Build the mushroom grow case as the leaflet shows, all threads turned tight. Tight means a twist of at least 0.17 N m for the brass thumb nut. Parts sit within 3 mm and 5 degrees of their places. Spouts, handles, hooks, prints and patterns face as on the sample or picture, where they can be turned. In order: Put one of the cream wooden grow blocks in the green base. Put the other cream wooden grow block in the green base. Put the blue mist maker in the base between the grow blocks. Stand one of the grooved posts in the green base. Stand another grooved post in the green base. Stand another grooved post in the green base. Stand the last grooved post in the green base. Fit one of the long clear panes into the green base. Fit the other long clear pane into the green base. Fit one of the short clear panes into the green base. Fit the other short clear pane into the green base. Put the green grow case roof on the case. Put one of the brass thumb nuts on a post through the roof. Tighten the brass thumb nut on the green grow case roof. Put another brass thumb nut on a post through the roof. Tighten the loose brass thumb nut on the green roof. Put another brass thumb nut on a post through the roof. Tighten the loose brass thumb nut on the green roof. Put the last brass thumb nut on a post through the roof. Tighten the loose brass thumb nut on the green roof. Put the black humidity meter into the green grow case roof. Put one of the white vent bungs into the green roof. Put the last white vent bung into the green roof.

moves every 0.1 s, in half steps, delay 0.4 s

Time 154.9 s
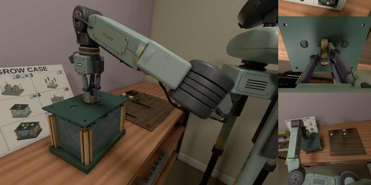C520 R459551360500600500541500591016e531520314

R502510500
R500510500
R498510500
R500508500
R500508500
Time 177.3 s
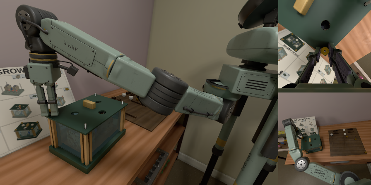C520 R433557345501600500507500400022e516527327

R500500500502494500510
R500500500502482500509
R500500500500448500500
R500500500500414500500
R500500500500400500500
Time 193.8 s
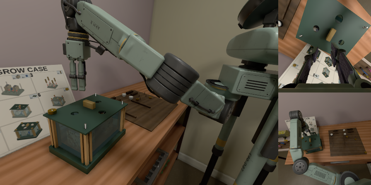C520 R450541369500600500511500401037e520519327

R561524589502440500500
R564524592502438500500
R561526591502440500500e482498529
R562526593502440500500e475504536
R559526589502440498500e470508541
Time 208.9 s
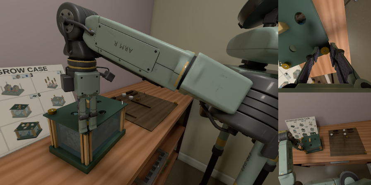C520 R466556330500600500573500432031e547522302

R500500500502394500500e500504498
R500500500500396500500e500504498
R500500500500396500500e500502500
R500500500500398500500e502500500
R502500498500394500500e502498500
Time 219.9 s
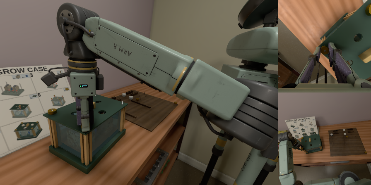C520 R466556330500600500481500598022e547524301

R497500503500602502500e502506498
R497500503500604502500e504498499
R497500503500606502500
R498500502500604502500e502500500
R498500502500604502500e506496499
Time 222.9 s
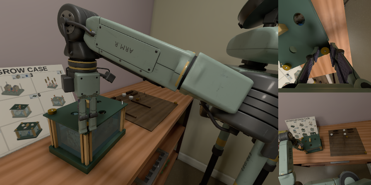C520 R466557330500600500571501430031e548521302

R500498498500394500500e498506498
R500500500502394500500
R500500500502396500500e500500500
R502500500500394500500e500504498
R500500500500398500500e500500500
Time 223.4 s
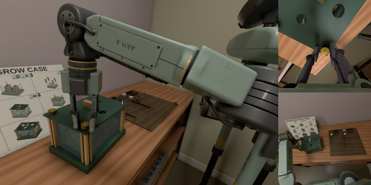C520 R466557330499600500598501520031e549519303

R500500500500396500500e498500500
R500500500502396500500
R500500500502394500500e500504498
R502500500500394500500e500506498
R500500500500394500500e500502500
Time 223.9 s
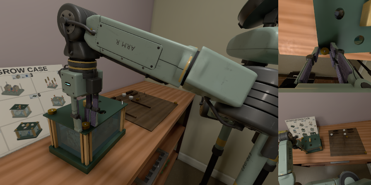C520 R466556330499600500530500595031e549519302

R500500500500396500500e498502500
R500500500502394500500
R500502500502394500500e500498500
R502500500502394498500e498504498
R500500502500396498500e498500500
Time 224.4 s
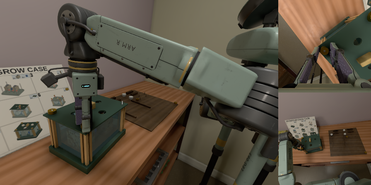C520 R466556330499600500437499578031e549519302

R500500502500396500500e500500500
R500500502500396500500e502500500
R500500500502396500500e500500500
R500500500500406500500e500496502
R500500500500418500479e500500500
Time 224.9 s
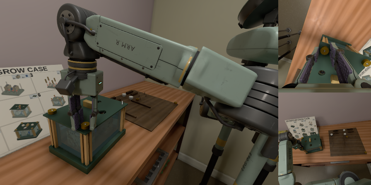C520 R466557330500600500400500491031e549519302

R500498500500448500500
R500500500500474500500
R500500500500490500500
hold
hold
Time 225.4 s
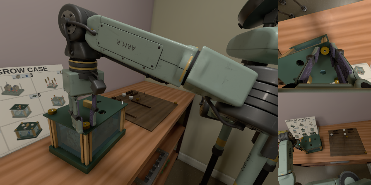C520 R466557330499600500433500426027e549519302

R500500500500510500500
R500500500500524500500
R500500500500552500500
R502500500500578500500
R502500500500596500500
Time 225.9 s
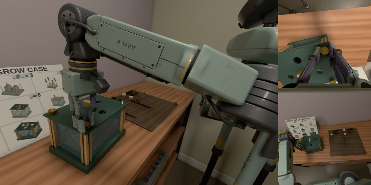C520 R466557330499600500438500421022e549518303

R500500500500602500500
R500500500500606500500e493514497
R500500500498602500500e498502500
R500500498498604500500
R500500498500604500500e500500500
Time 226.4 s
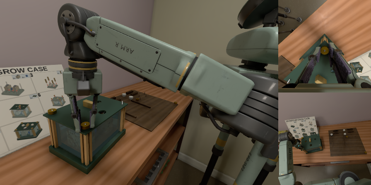C520 R466557330499600501401500484022e547523301

R500500498500606500500e504492501
R498500498500606502500
R498500498500604502500e498500500
R498500498500604502500e502496500
R498500498500606502500
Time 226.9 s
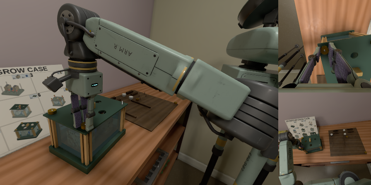C520 R466557330500600501424500565022e547524301

R498500498500606502500e500502500
R496500501500606502500e504496501
R496500501500604502500
R496500501500604502500e502502498
R496500501500604502500e504492501
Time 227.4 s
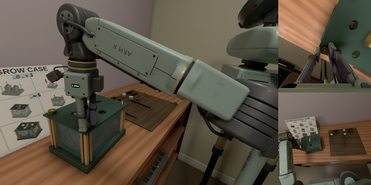C520 R466557330500600500510500599022e547524301

R496500501500604502500
R496500501500602502500e500506498
R500500500500496500500e500500500
Re500500500
hold
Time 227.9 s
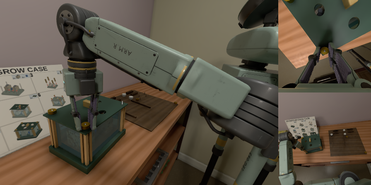C520 R466557330500600500588500547022e547524301

hold
hold
R500500500500528500500
R498500500500556500500e500496502
R500500500500544500500
R500500500500518500500
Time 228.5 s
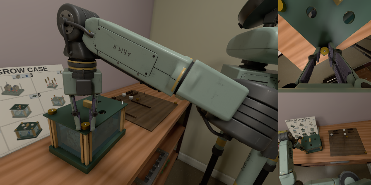C520 R466557330500600500592500540022e546524301

hold
hold
R500500500500504500512
hold
hold
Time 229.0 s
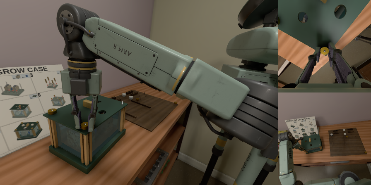C520 R466557330500600500599500516022e547524301

hold
hold
hold
hold
hold
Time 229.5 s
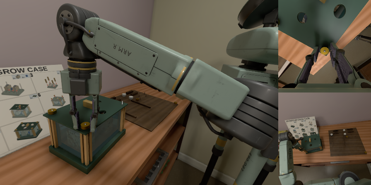C520 R466557330500600500599500514034e547524301

R500480500
R500460502
R512448516
R526450533500500500503
R547462557500498500500
R564480574500496500500e517492494
R570496583500492500500
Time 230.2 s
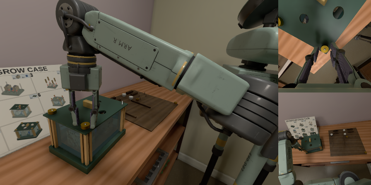C520 R466552330500600500599500514034e546522302

R570508587500490498500
R573516588502486498500e505502497
R573520588502484500500e501508496
R573522588502482500500e496506499
R572520586502478498500e487502505
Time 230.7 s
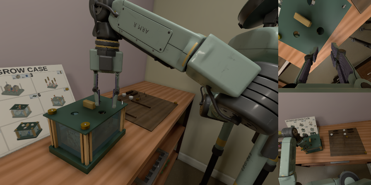C520 R481545348499600500598501518037e551517302

R570520587502474498500e484496510
R571522589502472498500e477494515
R571522589502470500500e468494521
R571520589502468500500e457496528
R569520589502466498500e457484536
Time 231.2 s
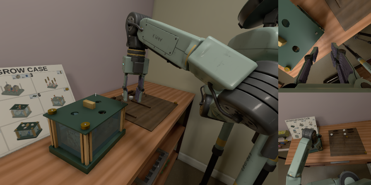C520 R500550372500600499594501534037e550517303

R569522589502464498500e446486545
R569522591502464500500e429498557
R567522592502464500500e415508570
R565520590504464499500e416508582
R567520592502464500500e419504596
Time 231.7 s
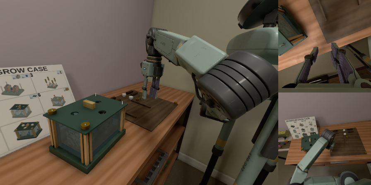C520 R519555396500600499580501560037e539513312

R567522592502466498500e422504611
R568522594502468498500e427508625
R566520594502470500500e436512635
R566520594502474500500e444522644
R566520594502478500500e459524646
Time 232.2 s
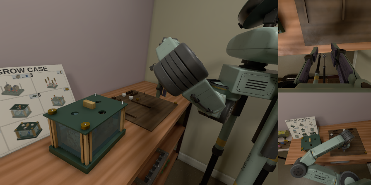C520 R535560417499600499558501581037e521513330

R564522592502480500500e476522643
R564522594502482500500e490520641
R564524594502484500500e501528641
R564528592502488500500e514520628
R561536589502492500500e525508611
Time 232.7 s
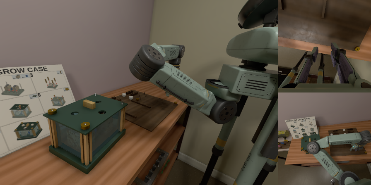C520 R554566445500600499534501594037e504517374

R555546580502494500500
R545552566
R528548541
R511538520
R502522508
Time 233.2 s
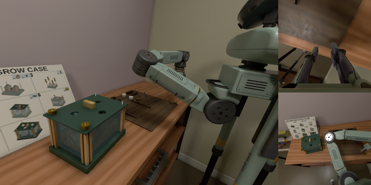C520 R571575469500600499522501597037e509520408

hold
R500502500
hold
R500502500
R505510497502502500500
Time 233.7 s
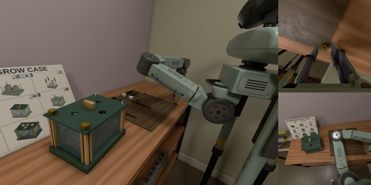C520 R576584477500600499522501598037e511523415

R511520493
R509530496
R504538499
R500534500
R500524500
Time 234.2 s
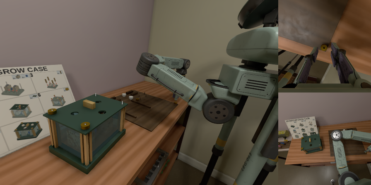C520 R577586476500600500523500597037e510524415

R502512500
R500504500
hold
hold
R500500500500500500475
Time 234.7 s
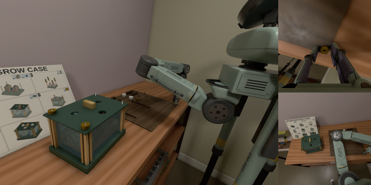C520 R577593476500600500522500597037e510526416

hold
hold
hold
hold
hold
hold
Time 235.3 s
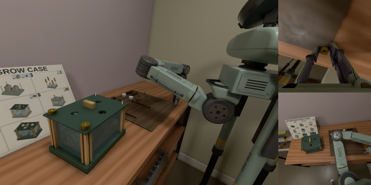C520 R577594476500600501523499597028e510526416

hold
hold
hold
R498482498
R493462495e497492488
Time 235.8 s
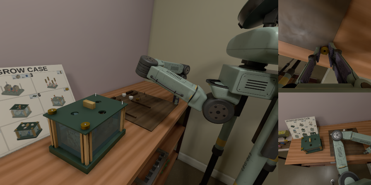C520 R577594476500600501523499597022e510526416

R476446483500498500500
R455438471500496500500
R436440459500488500500
R425452449498478500500
R418460446498468500500
R416466445498460500500e482494400
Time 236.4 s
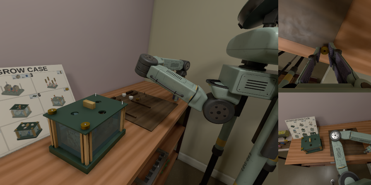C520 R572583473500600501521499598022e508523408

R416470445498454500500
R414472443498450500500
R414472443498448500500
R414472443498446500500
R416474445500448500500e515496411
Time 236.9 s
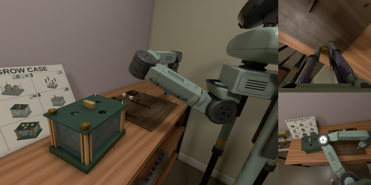C520 R551572458500600501490499599022e503520381

R414474443500448500500e518498416
R416474443498450500500e522494425
R416472445498454500500e524492433
R416472445498458502500e524496441
R416472443498460502500
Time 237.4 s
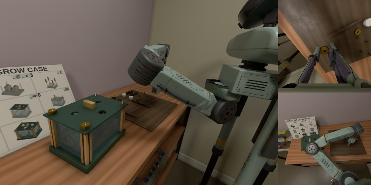C520 R530566444501600501448499585022e505519359

R415472441498458500500
R416472443500454500500
R415474441500452502500
R415472439498452502500
R416472443498452500500e516490482
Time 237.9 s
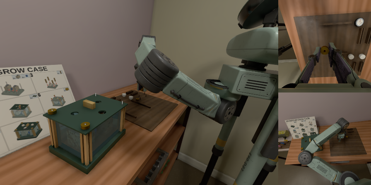C520 R507558428500600500417500556022e512518341

R416472443498452500500
R415474441498454502500
R417474441498456502500
R415476441500456502500
R416484443500458502500
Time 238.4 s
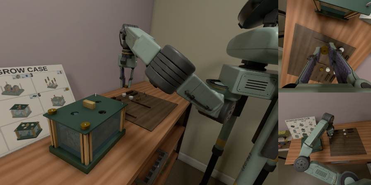C520 R484550412501600500401501515022e518515332

R425498449498466500500
R437512457498474500500
R460522476498486502500
R481526490500494502500
R493518497
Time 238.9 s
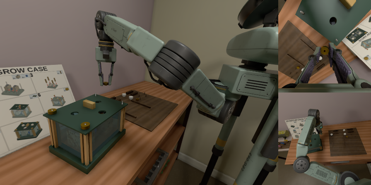C520 R460545394501600500404501471022e520512333

hold
hold
R502500502
hold
hold
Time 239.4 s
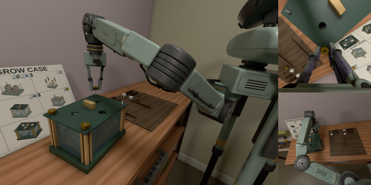C520 R454549390500600500406500465022e519514333

R500504500
R500508500
R500510500
R500510500e495510497
R500510502
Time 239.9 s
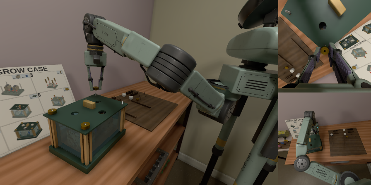C520 R454550390500600500406500465022e519514332

R500510502
R500510500
R500508498
R500508500
R500500500
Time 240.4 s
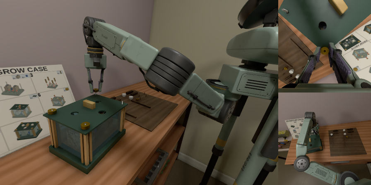C520 R454552390500600500406500465022e518516332

hold
hold
hold
hold
hold
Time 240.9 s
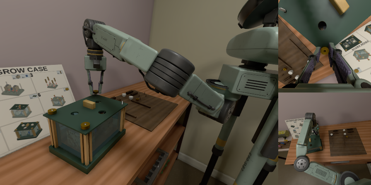C520 R454553390500600500406500465022e518516331

hold
R500504500
R500508500
R500510500
R500510500
R500506500
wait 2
R500502500500508500504
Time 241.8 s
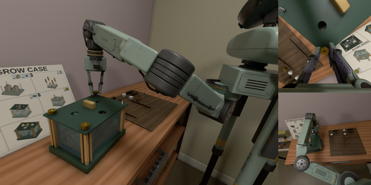C520 R454555390500600500406500465022e518517331

R500502500500522500500
R500502500500552500500
R500500500500580500500
R500500500500598500500
R500500500500604500500
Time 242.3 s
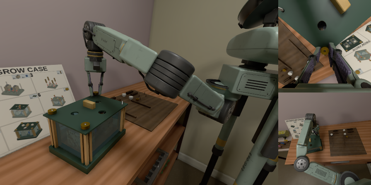C520 R454556390500600500406500467022e518517331

R500500500500608500500
R500500498498610500500
R500500500500608500500e498504500
R498500500500610500500
R498498500500608500500
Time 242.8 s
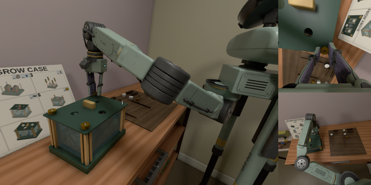C520 R454556390500600500412500548022e516523330

R498498500500608500500e504492499
R498498500500608500500
R498498500500610502500
R498498500500610500500e502500500
R498498502500610500500e504490501
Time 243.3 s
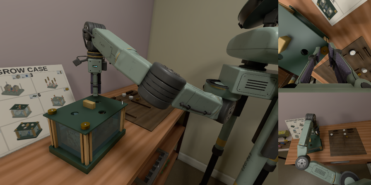C520 R454556390500600500493500600022e515524330

R498498502500608500500
R498498502500610500500e502498500
R498498502502608500500e506492499
R498498502502610500500
R498498502500610500500e496508501
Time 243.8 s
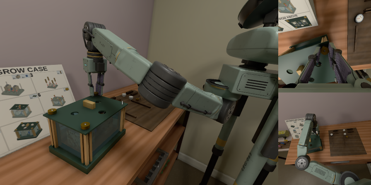C520 R454556390500600499575500566022e515524330

R500498502500608500500e502494500
R500498502500610500500
R500498502500612500500e498504500
R500498502500608500500e502492502
R500498502500610500500
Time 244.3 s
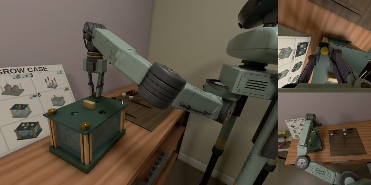C520 R454556390500600499593500462022e515524330

R500498502500610498500
R500498502500608498500e502494502
R502498502500608500500
R502498502500600500500e500502500
R502498502500566500500
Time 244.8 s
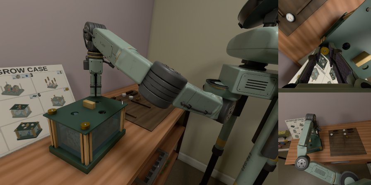C520 R454556390499600500515500401022e514525330

hold
R500498502500504500500
hold
hold
R502498502500494500510
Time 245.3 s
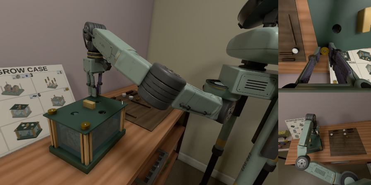C520 R454556390499600500441500419022e515525330

R500498502500482500509
R500498500500448500500
R500500500500414498500
R500500500500400500500
R498500500500396500500
